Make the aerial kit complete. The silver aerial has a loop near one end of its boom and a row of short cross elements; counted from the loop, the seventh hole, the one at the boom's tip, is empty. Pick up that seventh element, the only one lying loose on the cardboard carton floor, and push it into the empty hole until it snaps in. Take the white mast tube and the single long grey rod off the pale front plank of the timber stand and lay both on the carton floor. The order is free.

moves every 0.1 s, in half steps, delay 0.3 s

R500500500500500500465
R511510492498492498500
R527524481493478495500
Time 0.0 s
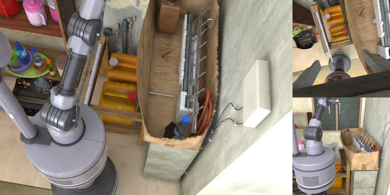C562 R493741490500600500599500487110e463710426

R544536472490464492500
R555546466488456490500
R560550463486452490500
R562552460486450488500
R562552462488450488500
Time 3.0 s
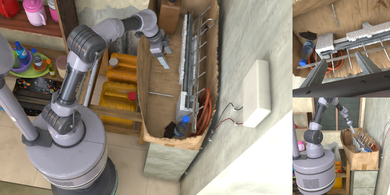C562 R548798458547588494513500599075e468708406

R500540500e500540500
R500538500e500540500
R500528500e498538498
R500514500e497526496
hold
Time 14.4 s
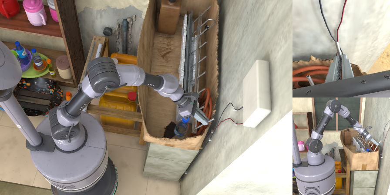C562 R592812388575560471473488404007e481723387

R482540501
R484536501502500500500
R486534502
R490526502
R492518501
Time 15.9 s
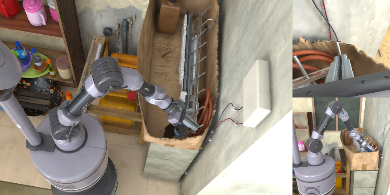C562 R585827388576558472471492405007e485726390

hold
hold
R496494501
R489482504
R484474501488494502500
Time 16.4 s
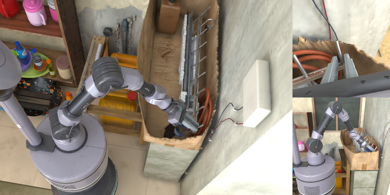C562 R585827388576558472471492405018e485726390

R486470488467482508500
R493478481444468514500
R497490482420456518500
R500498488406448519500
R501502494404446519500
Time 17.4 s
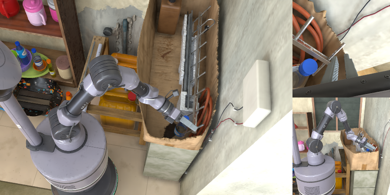C562 R582821384584542466528412461018e485726392

R501504504478488504540
R500500500496498501540
R500500500500500500538
R500500500
hold
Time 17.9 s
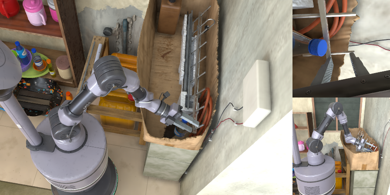C562 R582822386589535471541410515058e487727392

hold
hold
hold
hold
R508502499
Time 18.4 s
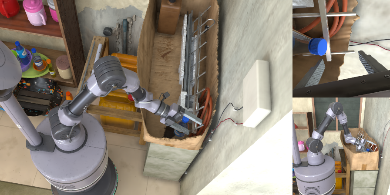C562 R582822386589535471541410515094e487727392

R521508494
R527512491
R526510489
R519506493
hold
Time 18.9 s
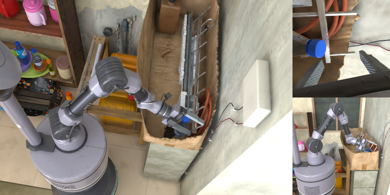C562 R585824385589535471541410515094e489729392

hold
hold
hold
R502502500500500500473
R504502499
hold
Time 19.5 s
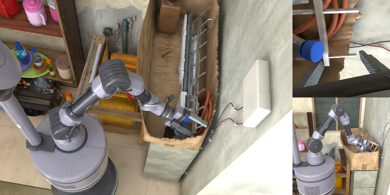C562 R588825384589535471541410515094e491730391

hold
hold
hold
hold
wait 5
R500500500500500500511
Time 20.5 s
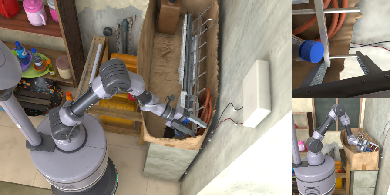C562 R588825384589535471541410515077e492731391

hold
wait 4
R477492506
R456480514500500502460
R446466518503502508460
R446454516507502515460
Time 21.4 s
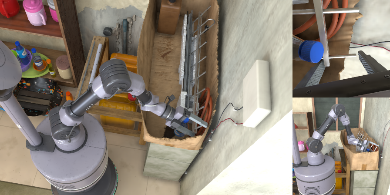C562 R588825384589535471541410515088e490730392

R440438517509504529500
R431428523513504540460
R424440552518502542463
R417466582517502540500
R414492599515502536500
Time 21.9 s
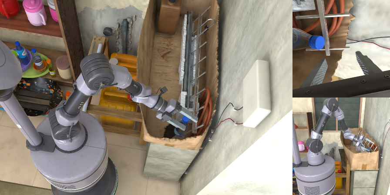C562 R572812388582550471554417510054e466716386

R413508603514500534500
R415514605514500532500
R415514605514502532500
R414514607512502532500
R411512605512502532500
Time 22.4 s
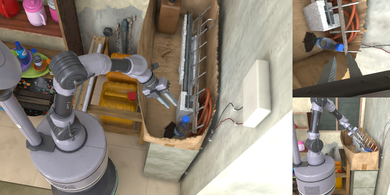C562 R549807411561576478578437499028e454713385

R411512605514500532500
R413512605514500532500
R413512605514502530500
R411514605514502530500
R411520601512500530500
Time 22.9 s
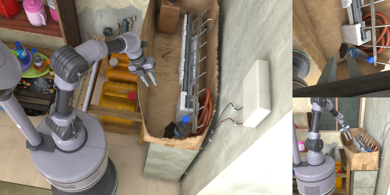C562 R526810438538592486592461492028e455714393

R410528599511500528500
R411538595511502525500
R410546589510502523500
R411558583509500519500
R414568576509500515500
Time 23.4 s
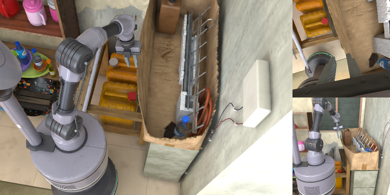C562 R500817468512599494598487488028e457719406

R418578566508500511500
R421584559505500507500
R424590554
R426596550
R427598546
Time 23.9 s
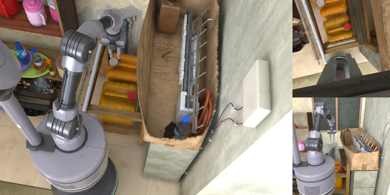C562 R479833485502600499599498487028e455728422

R427598546
R427598546
R429598543
R429598545
R427598546
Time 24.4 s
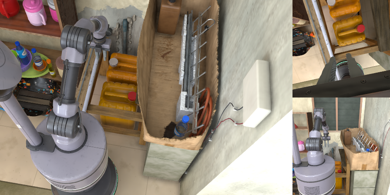C562 R459859498501600498599499487028e448742440

R431602543
R436606540
R446610536
R453616533
R462620525
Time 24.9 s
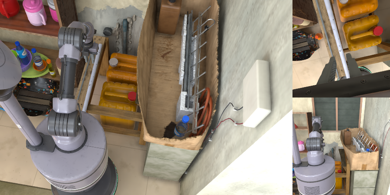C562 R439889510501600498599499487028e439766454

R471620519
R480600514
R488574510
R493542507
R498518502
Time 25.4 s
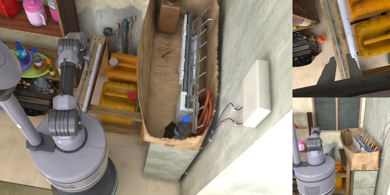C562 R430917516501600498599499487028e433796459

hold
hold
R500526502
R498552502502500502500
R500556502
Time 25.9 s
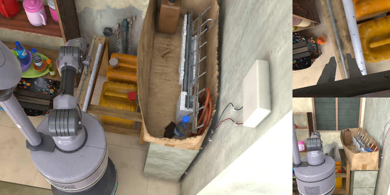C562 R429925517501600500599499487028e433801459

R500546502
R500540500
R500536500
R500520500
R500506502
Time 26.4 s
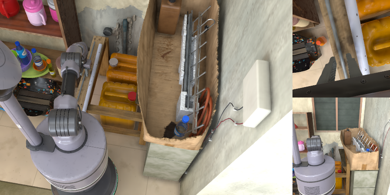C562 R429936517500600500599500487028e433816457

R500502502
R500502502500500500472
hold
hold
hold
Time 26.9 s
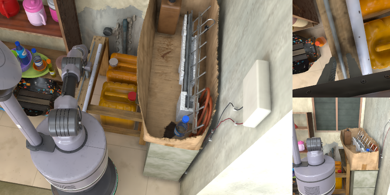C562 R429940517500600500599500487028e433820456

hold
hold
hold
hold
R500474500
